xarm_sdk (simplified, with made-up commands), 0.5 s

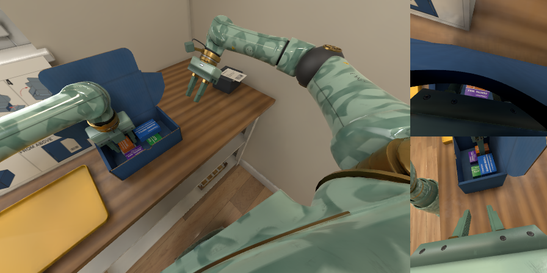R 580 -208 925, -13 59 -80, 97 23 1, 37. L 565 78 832, 11 3 -99, 22 -97 0, 51. Base. Camera 185 -37 1241, 52 -30 -80, -49 -87 0
right.set_servo_cartesian([579.7, -207.6, 924.8, 179.3, -37.3, 104.0])
right.set_gripper_position(284)
left.set_servo_cartesian([564.7, 78.0, 832.1, -179.9, -6.3, 12.9])
left.set_gripper_position(397)
base.move(0.0, 0.0, 0.0)

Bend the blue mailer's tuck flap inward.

right.set_servo_cartesian([569.4, -211.1, 923.3, 179.7, -37.1, 101.4])
left.set_servo_cartesian([557.6, 74.8, 914.2, -179.8, -6.3, 12.9])
